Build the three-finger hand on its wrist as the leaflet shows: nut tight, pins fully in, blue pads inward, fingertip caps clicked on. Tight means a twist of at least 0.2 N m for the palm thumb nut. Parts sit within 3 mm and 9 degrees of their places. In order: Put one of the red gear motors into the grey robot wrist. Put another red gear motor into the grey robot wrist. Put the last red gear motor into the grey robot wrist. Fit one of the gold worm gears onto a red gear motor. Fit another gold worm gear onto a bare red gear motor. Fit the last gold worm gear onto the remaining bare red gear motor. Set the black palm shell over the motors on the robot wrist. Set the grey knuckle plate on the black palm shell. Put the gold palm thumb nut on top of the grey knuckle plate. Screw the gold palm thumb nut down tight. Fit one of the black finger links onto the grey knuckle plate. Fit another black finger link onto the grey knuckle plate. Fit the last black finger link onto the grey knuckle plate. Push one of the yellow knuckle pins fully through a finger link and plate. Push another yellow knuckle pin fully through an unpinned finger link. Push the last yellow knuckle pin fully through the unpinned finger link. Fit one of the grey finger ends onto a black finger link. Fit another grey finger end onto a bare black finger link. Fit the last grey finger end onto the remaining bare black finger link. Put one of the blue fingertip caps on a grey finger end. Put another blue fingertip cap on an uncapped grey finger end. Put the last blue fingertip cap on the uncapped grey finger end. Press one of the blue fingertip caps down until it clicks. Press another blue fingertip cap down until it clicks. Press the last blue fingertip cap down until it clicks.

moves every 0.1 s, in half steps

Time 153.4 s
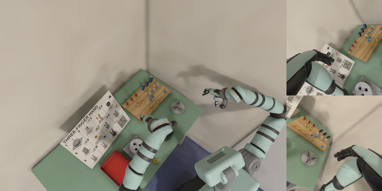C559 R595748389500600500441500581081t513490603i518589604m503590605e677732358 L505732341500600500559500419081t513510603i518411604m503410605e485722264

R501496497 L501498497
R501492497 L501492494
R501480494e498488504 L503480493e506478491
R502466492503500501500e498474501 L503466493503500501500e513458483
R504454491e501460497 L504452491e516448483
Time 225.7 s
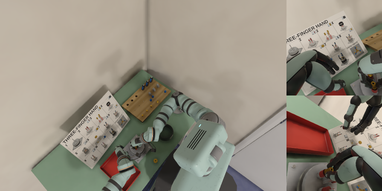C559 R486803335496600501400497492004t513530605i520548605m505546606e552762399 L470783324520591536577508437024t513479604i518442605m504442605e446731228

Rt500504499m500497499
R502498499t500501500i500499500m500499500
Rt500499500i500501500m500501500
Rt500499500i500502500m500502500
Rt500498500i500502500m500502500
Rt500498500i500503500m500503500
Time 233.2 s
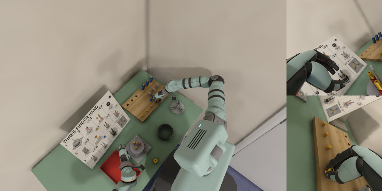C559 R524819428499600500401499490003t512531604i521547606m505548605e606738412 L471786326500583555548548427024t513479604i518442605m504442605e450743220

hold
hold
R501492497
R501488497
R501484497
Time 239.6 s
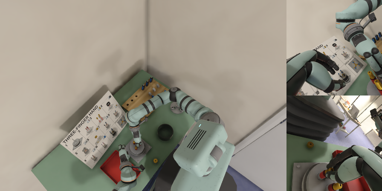C559 R491802342508600497509497400003t512531605i520546606m505547605e546753400 L471786326500583555548549427024t513479604i518442605m504442605e450743220

R502504499
R502502499
Rt502506498i499495498m500499499
Rt501502500i500498500m500499500
Rt500499500i500501500m500501500
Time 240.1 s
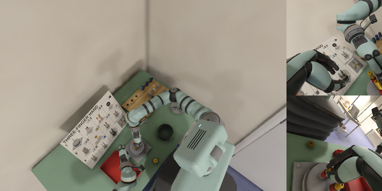C559 R491803342508600498509497400004t512530605i521547606m505547605e546753400 L471786326500583555548549427024t513479604i518442605m504442605e450743220

Rt500499500i499501500m500501500
Rt500498500i499502500m500502500
Rt500498500i500503500m500503500
R503498501t500495499i500508499m500506500
Rt500495499i500508499m500506500
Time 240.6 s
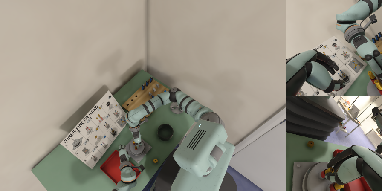C559 R491804342508600498509497400011t512527605i520551606m505551605e546753400 L471786326500583555548549427024t513479604i518442605m504442605e450743220

Ri500505500
Ri500502500
hold
Rt501500501
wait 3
R502492499
R502484499
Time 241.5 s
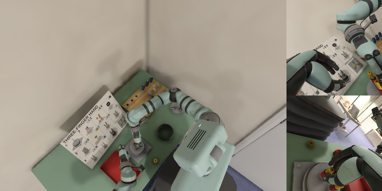C559 R491803342508600498509497400020t513523605i520556605m505555605e546753400 L471786326500583555548549427024t513479604i518442605m504442605e450743220

R502476499
R504470500
R516466507500504500500
R528468515501510502500t500497500i500502500m501503501
R546476525501518502500t500492500i500507500m501508501e555478536
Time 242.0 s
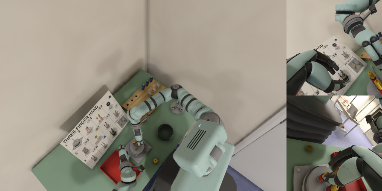C559 R494796344507600498505498400021t513523605i520556605m505556605e549748404 L471786326500583555548549427024t513479604i518442605m504442605e450743220

R559482531499526503500t500487500i500513500m500513500
R567490536499530503500t500485500i500515500m500515500
R568496538501532502500i500510500
R564502535501534502500m500505500
R563506534501534502500
